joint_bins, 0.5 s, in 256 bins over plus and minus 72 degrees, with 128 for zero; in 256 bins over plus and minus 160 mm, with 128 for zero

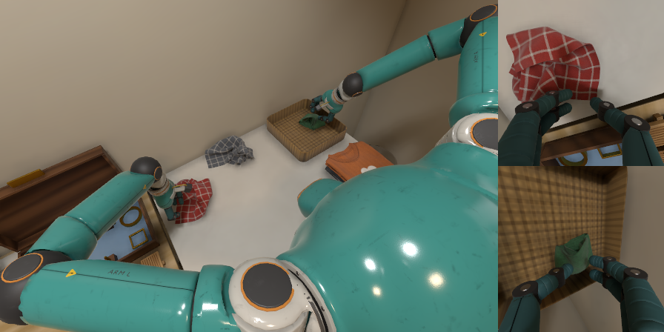R joints 106 82 -122 112 54 -35 75, 525 -353 889, 53 -1 -85, 85 1 53, 23, tips 0 -20 144, 12 20 146, -12 20 146. L joints 82 76 -85 104 -92 65 -160, 466 308 862, 7 -4 -100, -89 44 -8, 26, tips 0 22 145, 12 -21 147, -12 -21 147. Torso joints 473. Base. Camera 1 254 1545, 55 -27 -79, -53 -85 -8

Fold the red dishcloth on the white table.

131 114 148 94 209 85 63 63 128 124 129 128 131 129 128 131 129 128 128 128 128 128 128 128 52 128 128 128 128 128 128 128 128 128 128 128 128 128
